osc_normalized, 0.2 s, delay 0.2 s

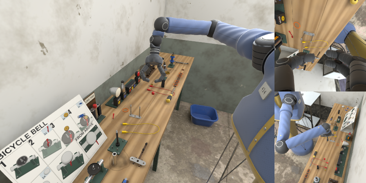R 559 -422 239, -1 51 -86, -100 -6 -2, 29, tips 0 -26 158, 15 25 160, -15 25 160. Base. Camera 509 473 736, 13 -83 -54, -99 -17 2

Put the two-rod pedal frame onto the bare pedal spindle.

[0.063, 0.120, -0.025, -0.036, -0.081, 0.193, 0.62, 0.000, 0.000, 0.000, 0.000, 0.000, 0.000, 0.000, 0.000, 0.000, 0.000, 0.000, 0.000]
